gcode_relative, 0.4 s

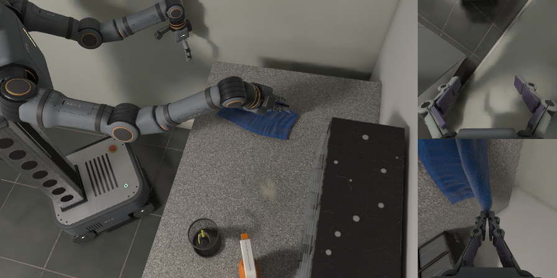R 755 -485 992, 69 2 -73, 60 54 58, 3. L 623 75 763, 0 0 -100, 0 100 0, 106. Camera 384 -1047 1949, 12 50 -86, 91 -40 -11

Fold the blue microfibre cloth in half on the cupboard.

T1 G91 G1 X-6.3 Y-15.5 Z-24.3 A0.8 B0.6 C-0.4 S0.0
